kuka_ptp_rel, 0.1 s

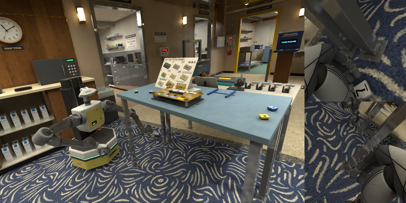R joints 78 90 -123 144 18 -19 48, 396 -240 290, 0 0 -100, 50 87 0, 43, tips 14 21 134, 26 81 135, 7 81 135, -11 44 71. L joints 30 51 -64 75 16 -46 89, 652 449 37, 0 0 -100, -89 -46 0, 40, tips 14 -22 134, 26 -78 136, 7 -79 135, -11 -44 71. Torso joints 118. Base. Camera 1364 -1093 1196, -40 85 -33, 91 40 -9

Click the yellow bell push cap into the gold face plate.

R: GRIP(43.6)
L: PTP_REL {A1 -0.01, A2 -0.37, A3 -0.06, A4 -0.69, A5 -0.16, A6 0.38, A7 0.03}
L: GRIP(22.2)
L: SET_thumb({thumb_x 1.3, thumb_y -2.9, thumb_z 0.0})
L: SET_index({index_x 0.0, index_y 3.4, index_z 0.0})
L: SET_middle({middle_x 0.0, middle_y 3.8, middle_z 0.0})
